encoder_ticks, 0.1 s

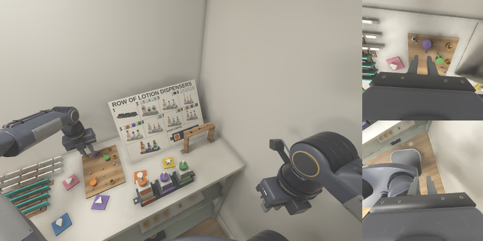R joints -14 -37 -3 132 -21 89 14, 170 -269 240, 0 0 -100, 0 -100 0, 20. L joints 25 45 26 75 -42 67 29, 559 317 71, -1 0 -100, 29 -96 0, 22. Torso joints 529. Base. Camera 53 -14 697, 71 -13 -69, -17 -98 0
1884,1631,2016,3549,1805,3063,2203,20,2330,2565,2341,2900,1572,2811,2379,22,529,0,0,2048

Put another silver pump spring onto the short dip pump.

1884,1632,2016,3549,1805,3063,2203,20,2339,2624,2322,2795,1577,2824,2364,22,529,0,0,2048
